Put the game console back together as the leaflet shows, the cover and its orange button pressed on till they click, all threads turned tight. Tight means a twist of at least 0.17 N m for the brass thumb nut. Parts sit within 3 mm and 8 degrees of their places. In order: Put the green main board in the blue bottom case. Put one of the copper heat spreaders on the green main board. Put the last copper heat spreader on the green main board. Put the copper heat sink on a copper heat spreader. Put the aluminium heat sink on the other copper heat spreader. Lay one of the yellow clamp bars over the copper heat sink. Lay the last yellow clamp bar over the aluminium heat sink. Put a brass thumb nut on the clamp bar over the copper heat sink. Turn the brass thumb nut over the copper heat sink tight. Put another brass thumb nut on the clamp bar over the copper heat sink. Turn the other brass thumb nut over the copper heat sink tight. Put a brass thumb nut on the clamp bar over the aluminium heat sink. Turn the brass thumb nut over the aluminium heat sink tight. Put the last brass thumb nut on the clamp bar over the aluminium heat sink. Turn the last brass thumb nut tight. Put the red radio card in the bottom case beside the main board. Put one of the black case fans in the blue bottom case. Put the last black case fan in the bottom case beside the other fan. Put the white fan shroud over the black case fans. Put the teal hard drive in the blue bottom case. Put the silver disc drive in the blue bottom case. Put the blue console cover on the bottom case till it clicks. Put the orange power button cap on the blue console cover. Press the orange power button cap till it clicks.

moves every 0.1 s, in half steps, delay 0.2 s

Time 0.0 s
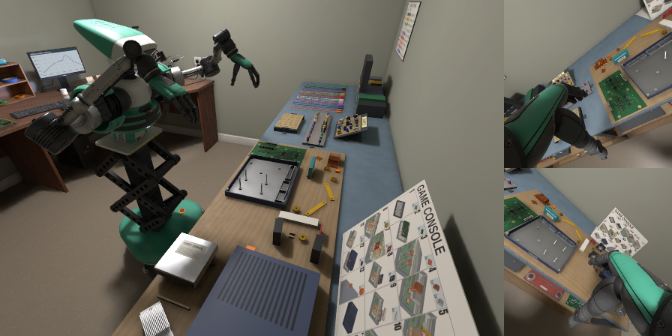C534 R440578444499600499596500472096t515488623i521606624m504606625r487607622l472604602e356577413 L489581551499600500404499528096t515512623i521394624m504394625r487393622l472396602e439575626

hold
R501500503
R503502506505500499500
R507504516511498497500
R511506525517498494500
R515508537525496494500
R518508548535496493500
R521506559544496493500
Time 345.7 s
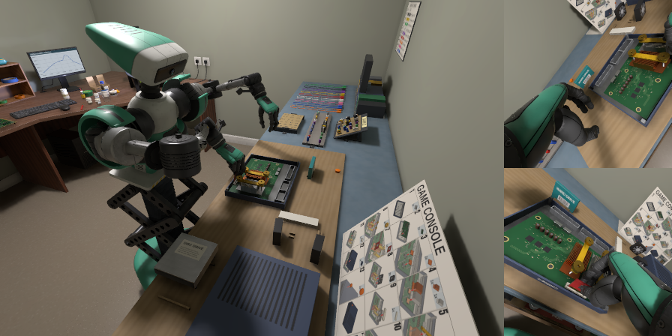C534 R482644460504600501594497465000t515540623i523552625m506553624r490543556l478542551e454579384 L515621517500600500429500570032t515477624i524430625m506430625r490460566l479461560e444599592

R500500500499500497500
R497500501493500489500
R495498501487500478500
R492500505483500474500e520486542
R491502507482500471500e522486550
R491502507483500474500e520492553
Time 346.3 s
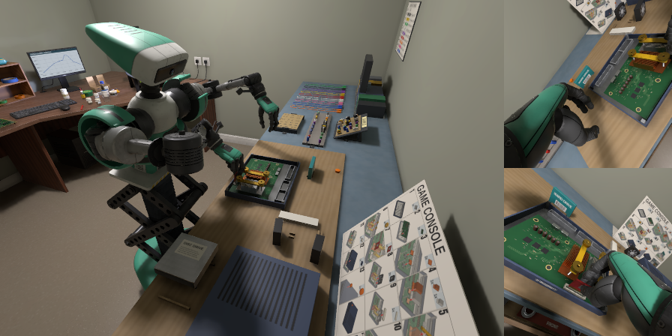C534 R482644459514599495593485466000t515540623i523552625m506553624r490543556l478542551e455578386 L515621517500600500429500570032t515477624i524430625m506430625r490460566l479461560e444599592

R491502507485500477500e517498550
R495502504490500485500
R497502501495500492500
hold
hold
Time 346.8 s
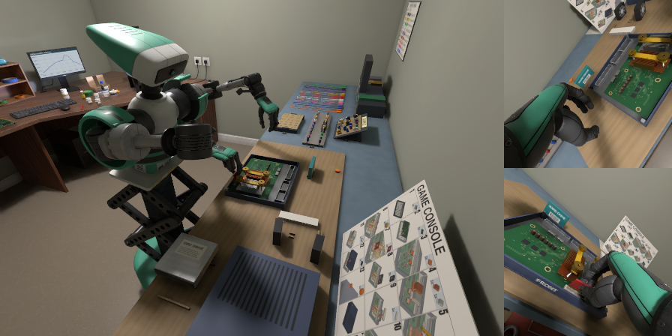C534 R481644460532593484588465469000t515540623i523552625m506553624r490543556l478542551e460577398 L515621517500600500429500570032t515477624i524430625m506430625r490460566l479461560e445599592

hold
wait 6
R500500500501502503500
R502500501502504508500
R503502499503504511500
Rt505532484
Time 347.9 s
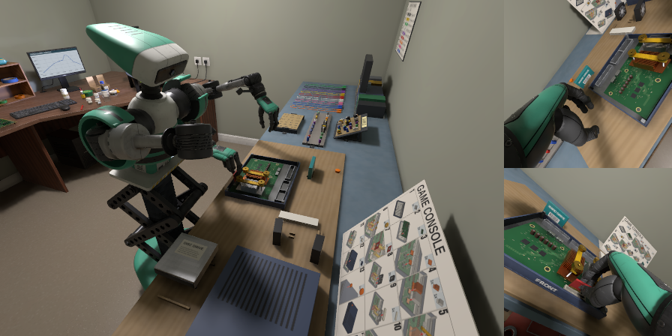C534 R481645460532593484588464469000t515540623i523552625m506553624r490543556l478542551e460577399 L515621517500600500429500570032t515477624i524430625m506430625r490460566l479461560e444599592

R500504500
hold
R500504500
hold
R500504500
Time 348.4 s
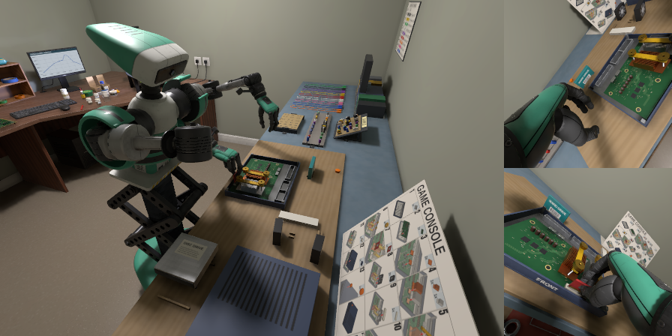C534 R481645460527595484589469467000t515540623i523552625m506553624r490543556l478542551e460578398 L515621517500600500429500570032t515477624i524430625m506430625r490460566l479461560e444599592

hold
R500500500
hold
hold
hold
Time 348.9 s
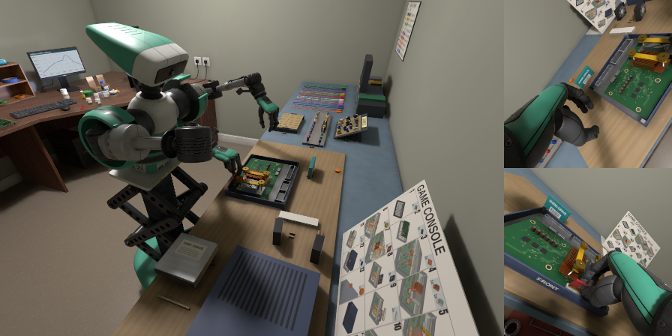C534 R481646460527595484589469467000t515540623i523552625m506553624r490543556l478542551e460578398 L515621517500600500429500570032t515477624i524430625m506430625r490460566l479461560e444599592

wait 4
R499498502500498500500
R497500501503498499500
R497500501505498499500
R498502499508500498500
R497502498509500496500
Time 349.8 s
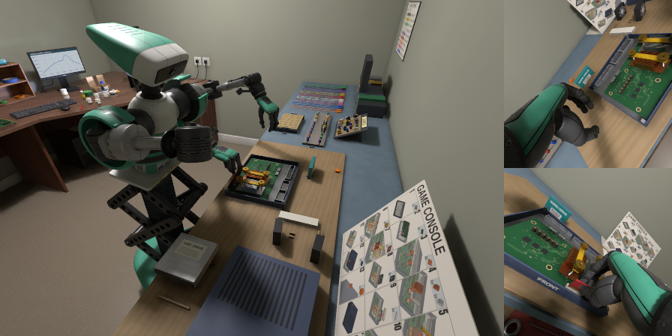C534 R481646460528595485589469467000t515540624i523552625m506553624r490543556l478542551e460578397 L515621517500600500429500570032t515477624i524430625m506430625r490460566l479461560e445599592

R498502496
R499502497503500502500
R503502499503500506500
R504500498504500509500
R505502496505500512500
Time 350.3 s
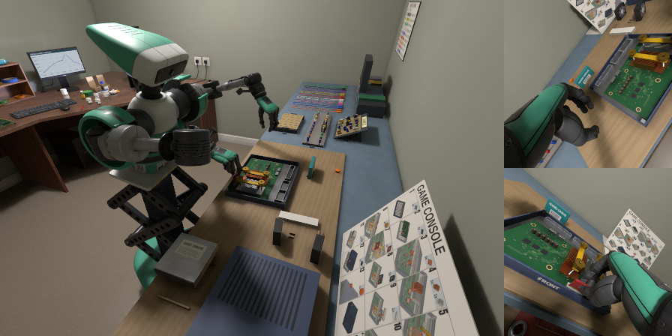C534 R480646460529595491589470466000t515539624i523552625m506553624r490543556l478542551e459579395 L515621517500600500429500570032t515477624i524430625m506430625r490460566l479461560e445599592

R506502497505498515500
R506502497505500512500
R504502498
R502504501
R502504501
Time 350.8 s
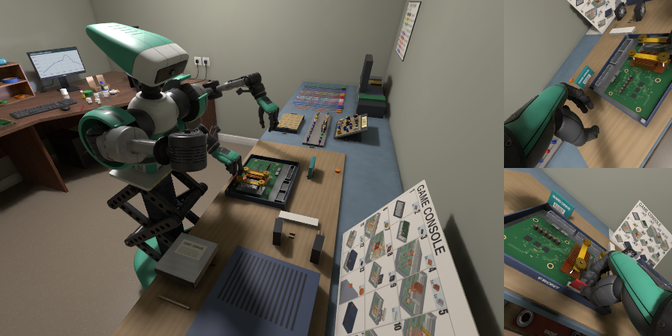C534 R481647460518598494592481465000t515539624i523552625m506553624r490543556l478542551e457579390 L515621517500600500429500570032t515477624i524430625m506430625r490460566l479461560e444599592

R500504500
hold
Ri495479488
hold
hold
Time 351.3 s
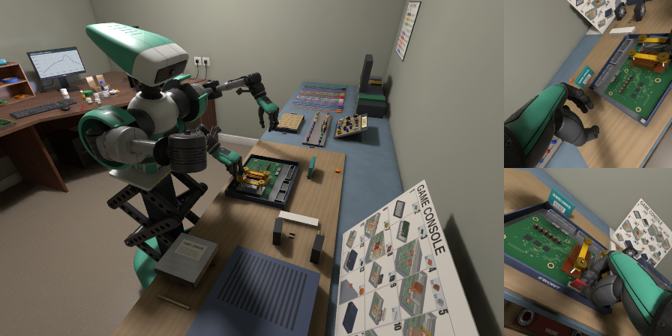C534 R481648460518598495592481465000t515539624i523552625m506553624r490543556l478542551e457580390 L515621517500600500429500570032t515477624i524430625m506430625r490460566l479461560e444599592

R501504498500498500500t503524490i497485493m499489494
R501502498t501507498i499495499m500497499
Rt500499500i499501500m500501500
R502500501i498501500m500501500
R500496500t499499499i499502499m499502499
R499488502t500498500i499502500m500502500
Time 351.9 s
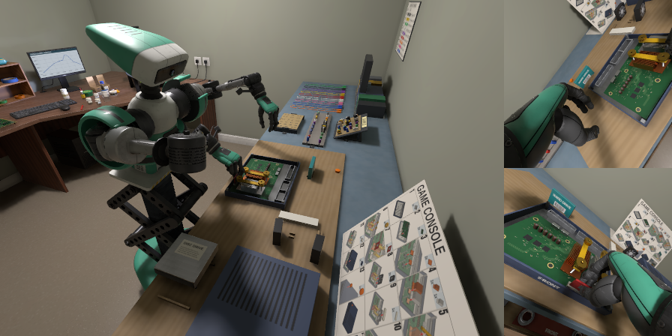C534 R482648460518598495592481465001t515537624i524553626m507554625r490543556l478542551e457580389 L515621517500600500429500570032t515477624i524430625m506430625r490460566l479461560e444599592

R500480500t500495500i499507500m500505500r500499502l500499501
R498474499t500496500i500505500r500498504l501498502e497482498
R500466496t500492500i501509500m500509501r500499503l500499502e493476491
R506456490501500503500t500489500i501512500m500513501r500498506l501499505
R515452471501498503500t500489500i500512500m500512500r500499505
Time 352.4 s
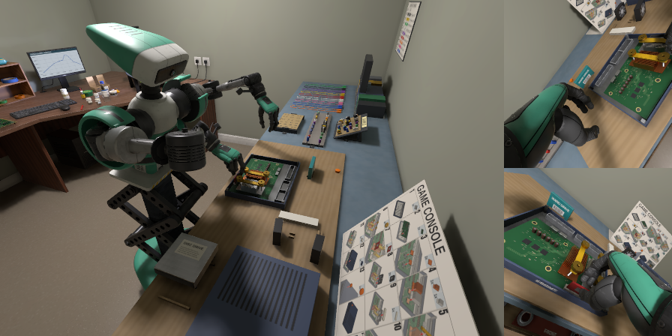C534 R482643460518598495592481465012t515532624i523559625m507559624r490542559l478540553e457578389 L515621517500600500429500570032t515477624i524430625m506430625r490460566l479461560e445599592

R524456451502496504500i500508500m500507500r500500504l500500503
R534468430501496505500r500500502l500500502
R544482414500496507500r500500502l500500502e436490416
R548492407502494508500e428496418
R547496405502494508500t500500501e425500426
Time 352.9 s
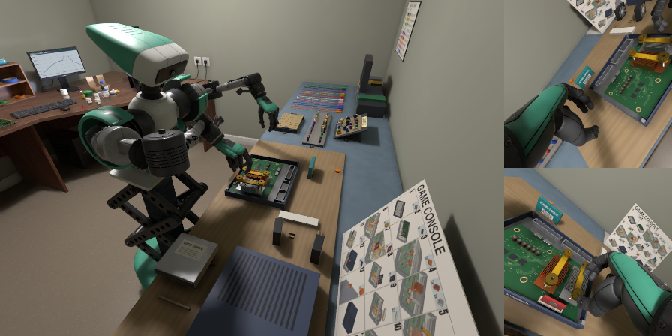C534 R488633448514599496593485468037t515521624i524573625m507573625r490541564l478540558e449573376 L515621517500600500429500570032t515477624i524430625m506430625r490460566l479461560e444599592

R547498405502494508500l500499501e428504437
R549498406503494506500
R549500406501494505500
R547500405500496507500
R547500405500496507500
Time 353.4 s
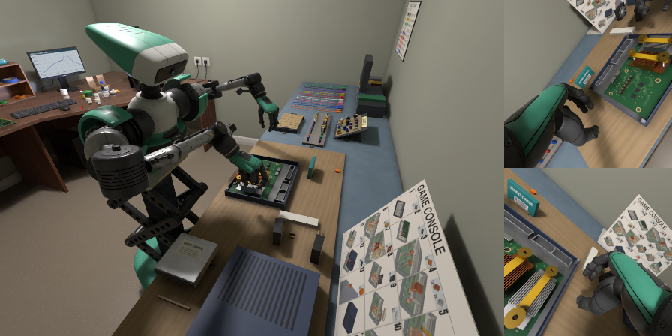C534 R500633423507600499596493473037t515520625i524573625m507573625r490541566l478539560e430573358 L515621517500600500429500570032t515477624i524430625m506430625r490460566l479461560e444599592

R546500406501494505500
R546500411501494505500e475500487
R543502416501496505500
R537506426
R529514438
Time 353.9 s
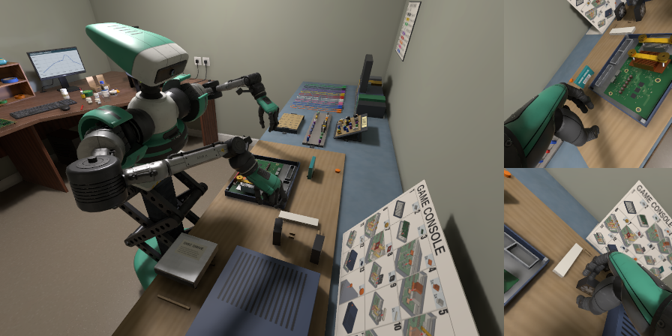C534 R513633399501600500597499477037t515520625i524573625m507573625r490541566l478539560e420576352 L515621517500600500429500570032t515477624i524430625m506430625r490460566l479461560e444599592

R521520457
R514522473
R507516488
hold
hold
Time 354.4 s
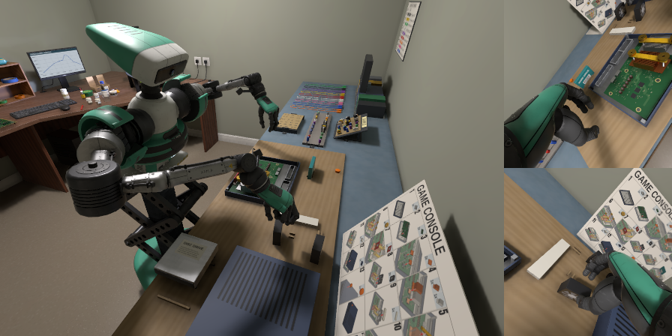C534 R519637387500600500598500478037t515520625i524573625m507573625r490541566l478539560e419578352 L515621517500600500429500570032t515477624i524430625m506430625r490460566l479461560e444599592

hold
hold
R496512500500496500500
R493526500500492500500
R495532501
R499528502t500504500i500498500m500497500
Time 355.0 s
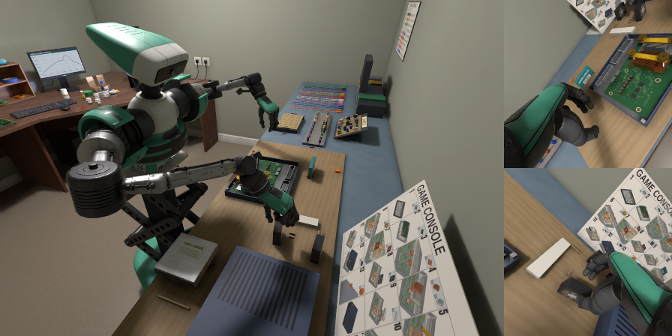C534 R518639387500600500598500480037t515520625i524573625m507573625r490541566l478539560e419579351 L515621517500600500429500570032t515477624i524430625m506430625r490460566l479461560e444599592

R500516500t500506500i500495500m500495500
Rt500506500
R500500500t500506500i500495500m500495500
Rt500505500i500495500m500495500
Rt500505500i500495500m500495500
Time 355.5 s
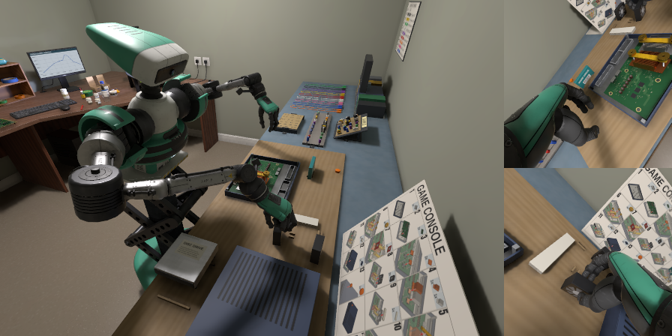C534 R518644387500600500598500481027t515526625i524568625m507568625r490541566l478539560e419581351 L515621517500600500429500570032t515477624i524430625m506430625r490460566l479461560e444599592

Rt500501499i500499500m500499500
Rt501508497i499498499m499497498l501500499
Rt501515495i499495498m499494497r500500497l501500497
Rt502519495i499492498m499492497
Rt501517495r500500497l501500497
Rr500500497l501501497
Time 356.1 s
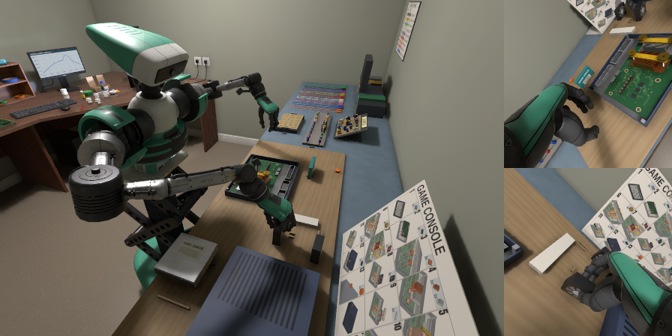C534 R518644387500600500598500481021t515530624i523566625m506565625r490541565l479539559e419581351 L515621517500600500429500570032t515477624i524430625m506430625r490460566l479461560e444599592

R500496500
R500490500r500500497l500500498
R500482500i499491497l500500498
R499476502500498500500r500501497l500500498
R498464503e497482501
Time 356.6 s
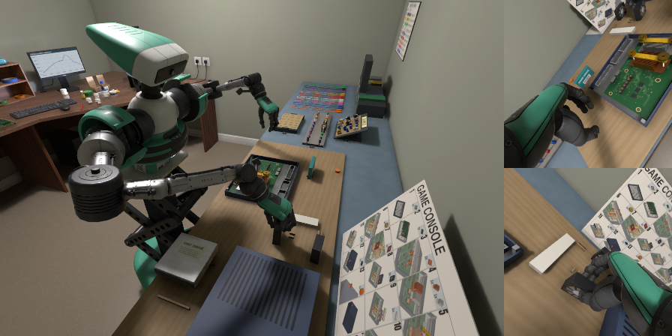C534 R518644387500600500598500481020t515530624i524566625m506565625r490541560l479540554e419581351 L515621517500600500429500570032t515477624i524430625m506430625r490460566l479461560e444599592

R499454509e501476503
R504450528500502500500i499492498m500491497r499501498l500501499
R509456552501506503500
R515470576504510505500
R518490592508512507500r500501499l500501499
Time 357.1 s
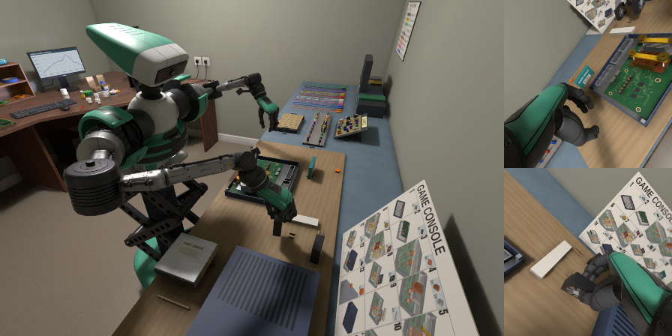C534 R518634390500600500598500481020t515530624i524565625m506565625r490542557l479540552e419577352 L515621517500600500429500570032t515477624i524430625m506430625r490460566l479461560e445599592

R519500602509514508500e569484548
R518500603509516508500
R518498599508514507500
R517502594507512504500
R514504583503508502500
